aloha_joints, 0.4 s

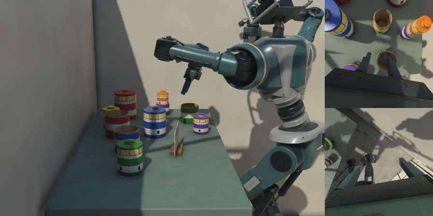R joints -6 120 27 114 -55 95 -146, 339 -340 335, 0 0 -100, 0 -100 0, 110. L joints 102 28 -100 114 -101 90 -67, 441 92 170, 32 15 -94, 45 -89 1, 43. Torso joints 311. Base. Camera -741 1547 602, 65 -71 -27, -74 -67 0
[1.784, 0.482, -1.739, 1.988, -1.762, 1.565, -1.172, 0.40, -0.098, 2.089, 0.479, 1.983, -0.953, 1.658, -2.548, 1.00, 0.311, 0.000, 0.000, 0.000]

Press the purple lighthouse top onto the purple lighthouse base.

[1.743, 0.531, -1.768, 2.304, -1.753, 1.672, -0.669, 0.40, -0.098, 2.089, 0.479, 1.983, -0.953, 1.658, -2.548, 1.00, 0.311, 0.000, 0.000, 0.000]
